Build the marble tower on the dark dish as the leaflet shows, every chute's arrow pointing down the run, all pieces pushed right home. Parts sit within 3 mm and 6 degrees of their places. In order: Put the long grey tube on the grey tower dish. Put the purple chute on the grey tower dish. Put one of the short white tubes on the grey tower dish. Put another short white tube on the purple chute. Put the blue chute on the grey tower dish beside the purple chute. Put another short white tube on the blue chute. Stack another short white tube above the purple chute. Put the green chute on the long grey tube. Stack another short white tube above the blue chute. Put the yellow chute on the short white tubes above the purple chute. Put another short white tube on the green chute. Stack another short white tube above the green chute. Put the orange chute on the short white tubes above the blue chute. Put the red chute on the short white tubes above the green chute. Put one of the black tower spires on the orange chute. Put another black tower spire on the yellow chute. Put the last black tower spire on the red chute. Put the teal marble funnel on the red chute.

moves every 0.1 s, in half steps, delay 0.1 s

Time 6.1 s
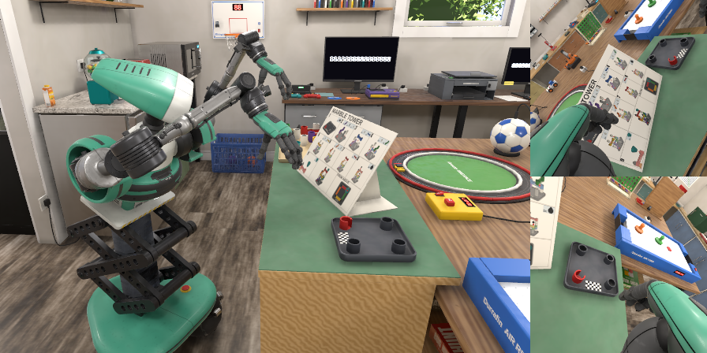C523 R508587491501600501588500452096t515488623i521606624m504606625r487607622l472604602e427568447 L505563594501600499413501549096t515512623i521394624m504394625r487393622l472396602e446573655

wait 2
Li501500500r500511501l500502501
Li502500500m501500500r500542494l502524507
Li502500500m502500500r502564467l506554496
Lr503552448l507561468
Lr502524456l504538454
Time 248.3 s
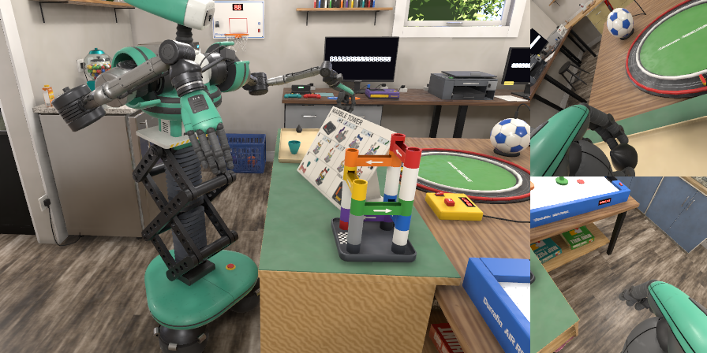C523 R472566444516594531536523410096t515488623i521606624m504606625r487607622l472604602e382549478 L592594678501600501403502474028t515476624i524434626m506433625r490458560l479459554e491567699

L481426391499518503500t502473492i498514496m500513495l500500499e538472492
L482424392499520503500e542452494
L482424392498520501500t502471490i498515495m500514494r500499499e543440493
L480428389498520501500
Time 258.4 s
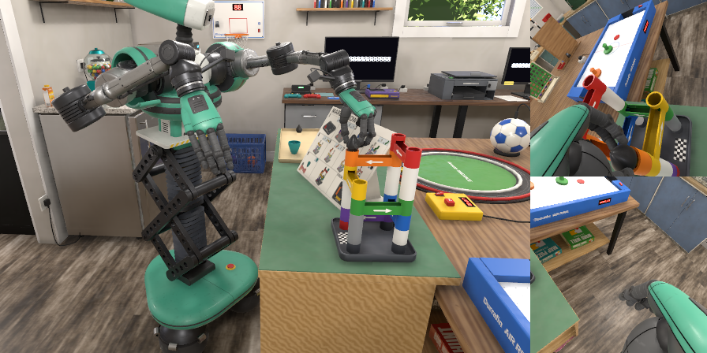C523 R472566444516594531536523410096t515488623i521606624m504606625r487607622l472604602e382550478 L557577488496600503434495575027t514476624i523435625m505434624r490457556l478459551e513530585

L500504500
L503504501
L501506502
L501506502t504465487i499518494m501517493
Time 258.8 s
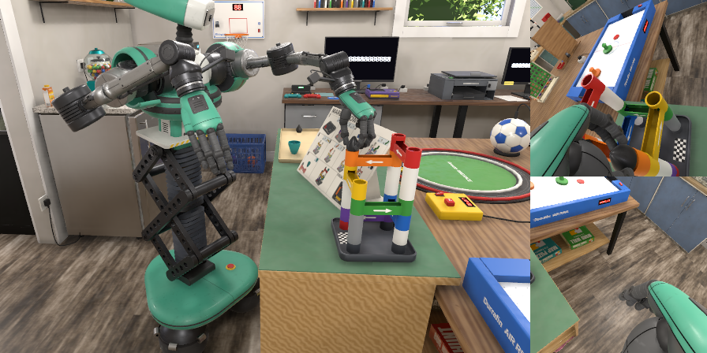C523 R472566444516594531536523410096t515488623i521606624m504606625r487607622l472604602e382550478 L557578488496600503434496575027t514476624i523435625m505434624r490457556l478459551e513530586

L500506500498500501500
L500506500
L498508501t503467488i497516494m499516493
L498510501t503468489i496515495
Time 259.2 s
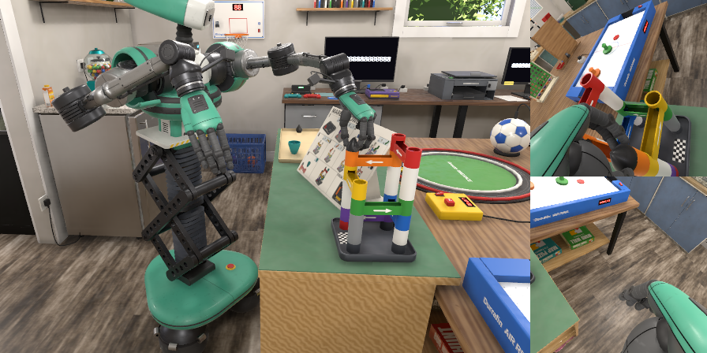C523 R472566444516594531536523410096t515488623i521606624m504606625r487607622l472604602e382549478 L557579488496600501434496575027t514476624i525436625m506433624r490457556l478459551e514531586

L500510500498500501500t503469490m499515494
L501512502
L501512502498498501500t504468489
L501510502499498498500t505467488m500515494
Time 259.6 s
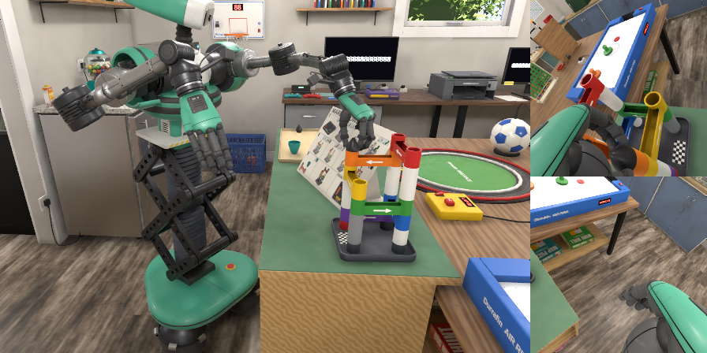C523 R472566444516594531536523410096t515488623i521606624m504606625r487607622l472604602e382550478 L557579488496600499434498575027t513477624i523436625m506434624r490457556l478459551e515530587

L499510503499500498500
Lt505463486i498518494m500517493
L502500499t506461484i498519493m500518492
hold
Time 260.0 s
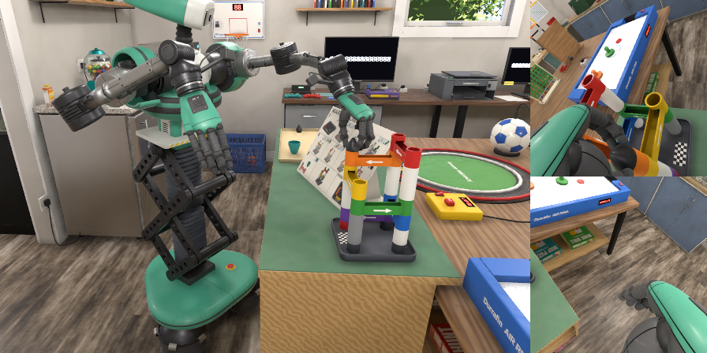C523 R472566444516594531536523410096t515488623i521606624m504606625r487607622l472604602e382550478 L557579488497600499434499575027t513477624i524436625m506434624r490457556l478459551e516530589

L502502499500500500500
hold
hold
L500500500t505467488i496516495m499516494
Lt502485497i498507498m499507498
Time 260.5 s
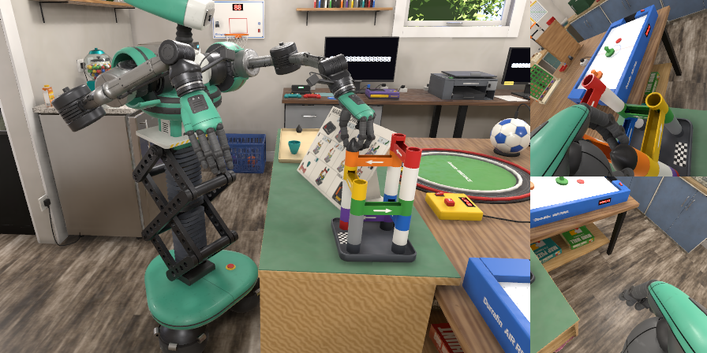C523 R472566444516594531536523410096t515488623i521606624m504606625r487607622l472604602e382550478 L557579488497600499434499575027t514477624i525436625m507433624r490457556l478459551e516530588

L500498500t500501500i501500500m500499500
Lt500501500i501499500
L500496500t500501500i500498500m501498500
L499490503t500501500i500498500m500498500
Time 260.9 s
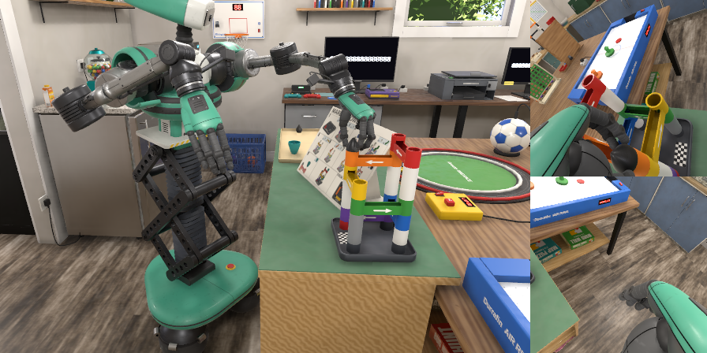C523 R472566444516594531536523410096t515488623i521606624m504606625r487607622l472604602e382550478 L557579488497600499434499575032t514479624i525434625m507432625r490457556l478459551e516530588

L500472507t500504500i500495500m500496500
L500456519t501508500i499489500m500490500r500500503l500500503
L503446548t501511500i499485500m500485501r500501504l500501504
L505446580t501510500i499486500m499486501r501504505l501502506
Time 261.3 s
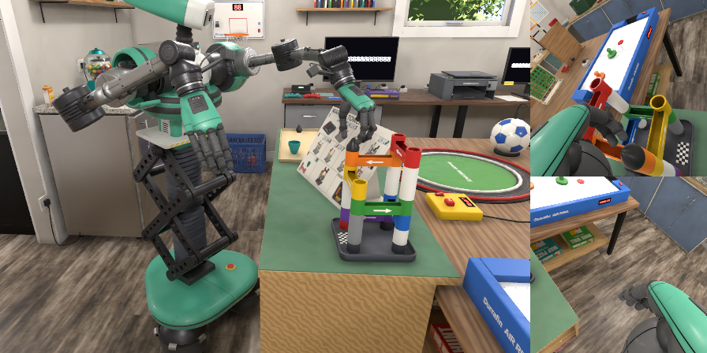C523 R472566443516594531536523410096t515488623i521606624m504606625r487607622l472604602e382550478 L558570493497600499434499575049t514486624i525423626m507422625r490457559l477459553e519525595

L508462610m499493500r500502505e552456619
L508480629r500500504l501500502e547468637
L506494637r500499503l501500502e536482639
L505496635r500500502
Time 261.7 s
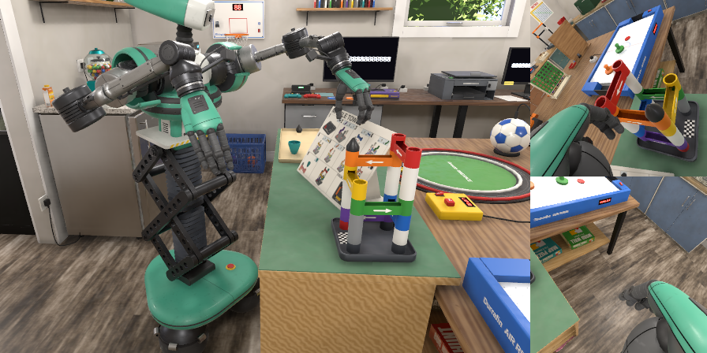C523 R472565444516594531536523410096t515488623i521606624m504606625r487607622l472604602e382549478 L560564519498600498434501575063t515493624i524415626m506415625r490459564l479460558e530517623

L507502634503500501500r500500502
L507502634r500500501l500501501
L507504634t500499500r500500501e490522626
L507504634e479528624
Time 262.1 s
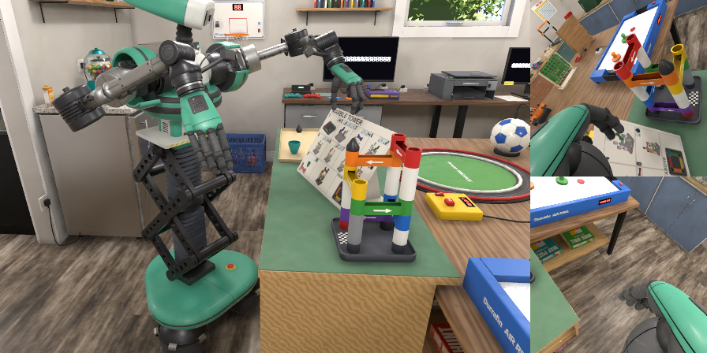C523 R472566443516594531536524410096t515488623i521606624m504606625r487607622l472604602e382550478 L562564548499600498434501575063t515493624i524415626m506415625r490459566l479461559e530521652

L508506636e470538618
L508508636e461546612
L507508634
L507508634
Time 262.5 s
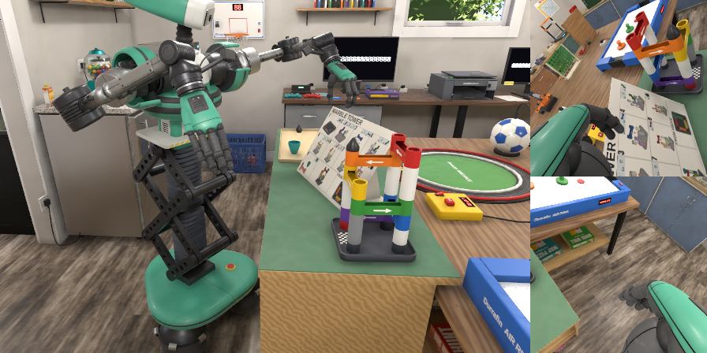C523 R472566444516594531536523410096t515488623i521606624m504606625r487607622l472604602e382549478 L564566577499600498434501575063t515492624i524415626m506415625r490460566l479461560e522531677

L507510634
L507512634
L507512634502500499500
L507512634e429566549
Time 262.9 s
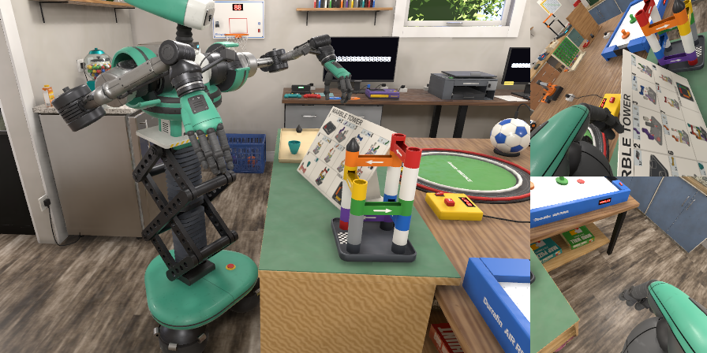C523 R472566444516594531536523410096t515488623i521606624m504606625r487607622l472604602e382549478 L565568607500600498433501575063t515492624i524415626m506415625r490460566l479461560e507545694

L508512636
L509516633
L508530629e436546523
L506546623e439544516
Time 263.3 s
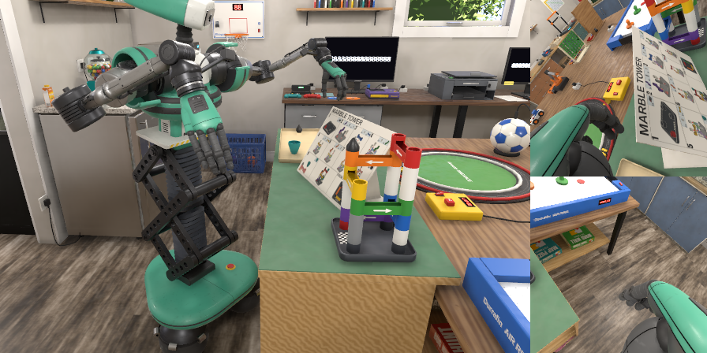C523 R472566444516594531536523410096t515488623i521606624m504606625r487607622l472604602e382550478 L567572636501600499433501574063t515492624i524415626m506415625r490460566l479461560e491557702

L506570611e443538511
L506588599e443534509
L507596594e450530504
L506596592e458526501
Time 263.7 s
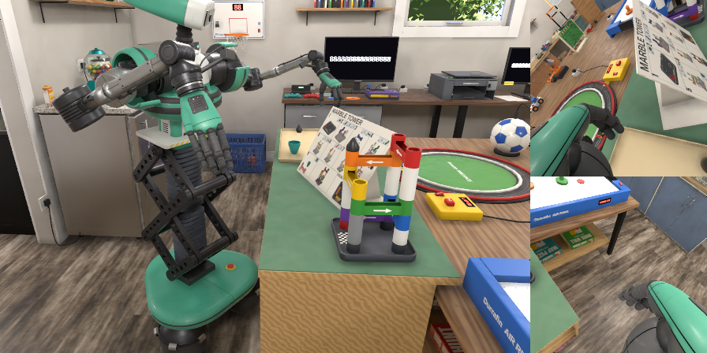C523 R472566444516594531536523410096t515488623i521606624m504606625r487607622l472604602e382550478 L569589659500600500433500574063t515492624i524415626m506415625r490460566l479461560e479566704

L503592589502500499500e466524499
L505588583e476522497
L505576573e485516495
L502562558
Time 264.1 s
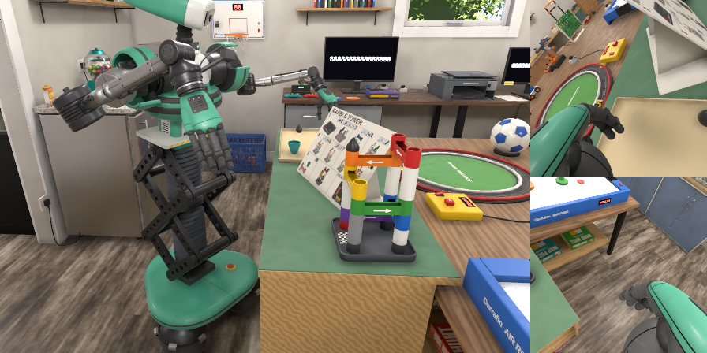C523 R472566444516594531536523410096t515488623i521606624m504606625r487607622l472604602e382550478 L570609677500600501433500574063t515492624i524415626m506415625r490460566l479461560e473570703

L500534533
hold
hold
hold
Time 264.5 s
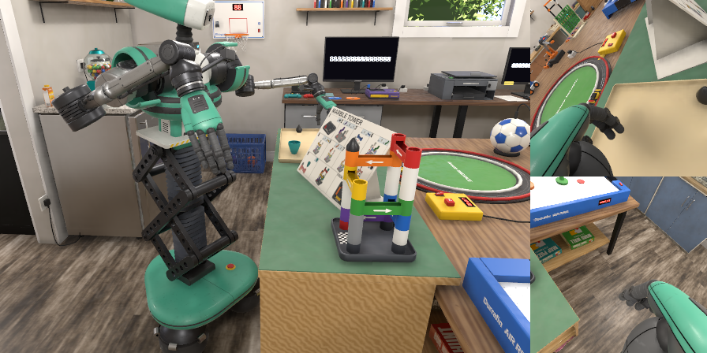C523 R472566444516594531536523410096t515488623i521606624m504606625r487607622l472604602e382549478 L570613682500600501433500574063t515492624i524415626m506415625r490460566l479461560e473571703

B499500500
B491497500
B477492500
B463488500
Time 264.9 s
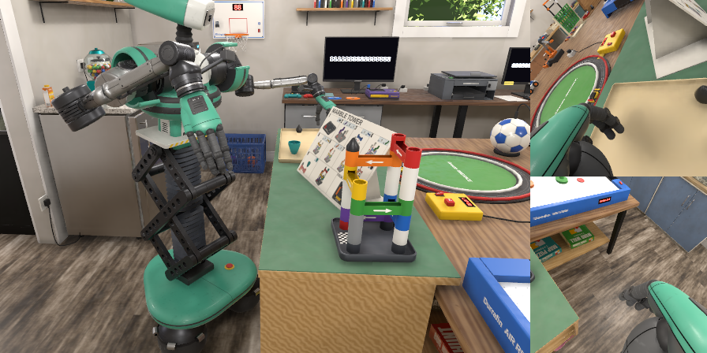C523 R470567445515594531535524410096t515488623i521606624m504606625r487607622l472604602e378550480 L567614683500600501433499574063t515492624i524415626m506415625r490460566l479461560e468571705

B455485500
B453484500
B458486500
B470490500
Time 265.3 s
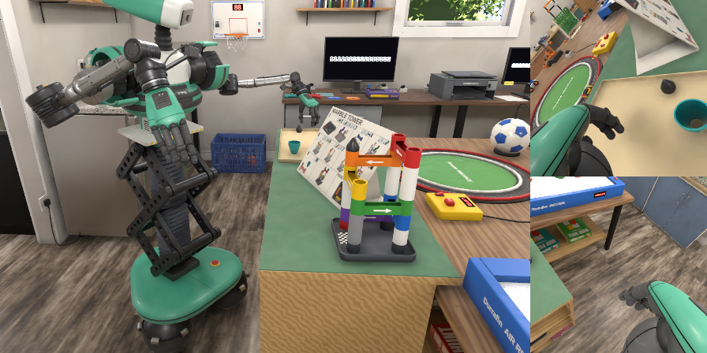C523 R447565453517594530536523409096t515488623i521606624m504606625r487607622l472604602e358549487 L545612691501600501433500574063t515492624i524415626m506415625r490460566l479461560e449571712

B486495500
hold
hold
hold
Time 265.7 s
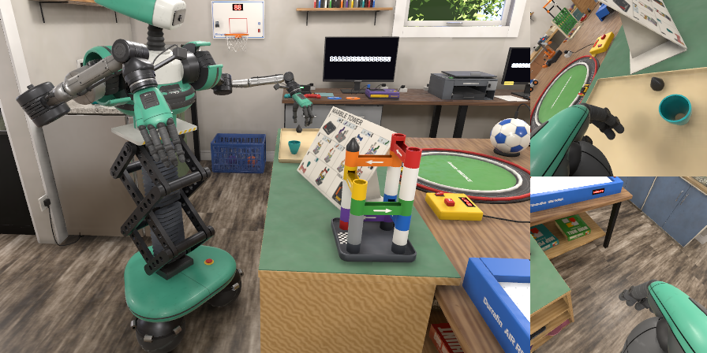C523 R446566453516594531536524410096t515488623i521606624m504606625r487607622l472604602e355550488 L543613692500600501433499574063t515492624i524415626m506415625r490460566l479461560e445571713

hold
L494486513500496500500
L500478529500492500500
L505482554500484500500
